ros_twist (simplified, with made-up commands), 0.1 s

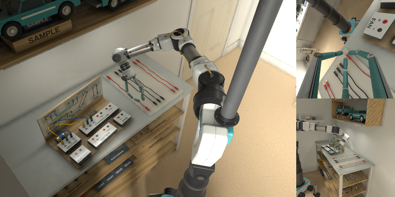R 360 -444 898, -53 38 -76, 65 -40 -65, 21, tips 0 -17 200, 14 8 199, -15 8 200. Base. Camera 180 654 2107, 9 -67 -73, -98 -17 4

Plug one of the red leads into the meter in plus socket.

twist: {linear: {x: -0.016, y: -0.030, z: -0.107}, angular: {x: -0.04, y: 0.06, z: -0.08}}
gripper: {position: 0.021}
thumb: {thumb_x: 0.000, thumb_y: 0.000, thumb_z: 0.000}
index: {index_x: 0.000, index_y: 0.000, index_z: 0.000}
middle: {middle_x: 0.000, middle_y: 0.000, middle_z: 0.000}
cmd_vel: {linear: {x: 0.000, y: 0.000}, angular: {z: 0.00}}
